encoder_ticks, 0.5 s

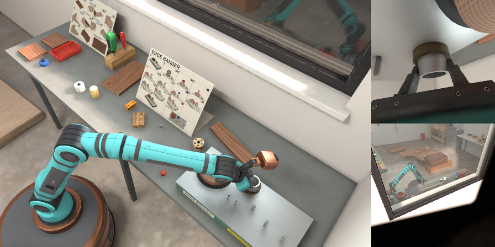R joints 59 25 75 19 42 -29, 611 -819 97, 51 -42 -75, 64 77 0, 56. Base. Camera -23 -933 1175, 51 38 -77, 62 -79 2
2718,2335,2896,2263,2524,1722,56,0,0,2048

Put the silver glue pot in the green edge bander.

2718,2336,2895,2262,2526,1723,70,0,0,2048
